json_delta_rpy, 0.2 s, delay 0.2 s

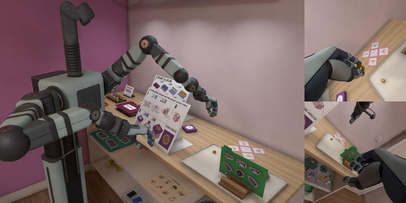R 440 -43 238, 22 26 -94, 61 72 34, 25, tips 13 21 104, 18 58 105, 3 58 105, -10 58 102. L 606 350 253, 19 1 -98, -51 -85 -11, 6, tips 13 -34 105, 19 -57 108, 2 -48 105, -8 -34 56. Base. Camera 817 -702 690, -44 83 -34, 88 47 0

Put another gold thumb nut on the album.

{"right": {"position": {"x": -0.1, "y": -0.3, "z": 0.0}}, "left": {"position": {"x": -23.5, "y": 0.6, "z": 26.7}, "rotation": {"roll": -0.1, "pitch": -2.5, "yaw": 6.7}, "grip": 0.00}}
